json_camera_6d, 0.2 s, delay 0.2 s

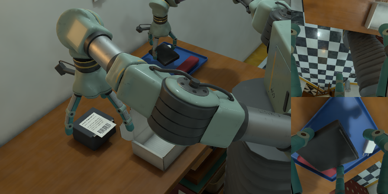R 63 -216 1598, 1 68 73, 37 -68 63, 100, tips 0 -58 146, 48 28 147, -51 32 146. L -108 45 863, 9 76 64, 0 -65 76, 142, tips 0 82 147, 71 -41 147, -71 -41 147. Base. Camera 963, -9 -76 -65
{"right": {"position": [0.063, -0.216, 1.598], "rotation": [-0.931, -0.260, 0.257, 0.365, -0.681, 0.635], "gripper": 0.100, "thumb": [0.000, -0.058, 0.146], "index": [0.048, 0.028, 0.147], "middle": [-0.051, 0.032, 0.146]}, "left": {"position": [-0.108, 0.045, 0.863], "rotation": [-0.996, 0.068, 0.055, -0.002, -0.647, 0.763], "gripper": 0.142, "thumb": [0.000, 0.082, 0.147], "index": [0.071, -0.041, 0.147], "middle": [-0.071, -0.041, 0.147]}, "base": [0.000, 0.000, 0.000]}

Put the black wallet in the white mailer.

{"right": {"position": [0.123, -0.175, 1.509], "rotation": [-0.649, -0.477, 0.592, 0.739, -0.581, 0.342], "gripper": 0.081, "thumb": [0.000, -0.053, 0.146], "index": [0.046, 0.026, 0.147], "middle": [-0.046, 0.026, 0.146]}, "left": {"position": [-0.108, 0.046, 0.863], "rotation": [-0.996, 0.067, 0.055, -0.002, -0.647, 0.762], "gripper": 0.142, "thumb": [0.000, 0.082, 0.147], "index": [0.071, -0.041, 0.147], "middle": [-0.071, -0.041, 0.147]}, "base": [0.000, 0.000, 0.000]}
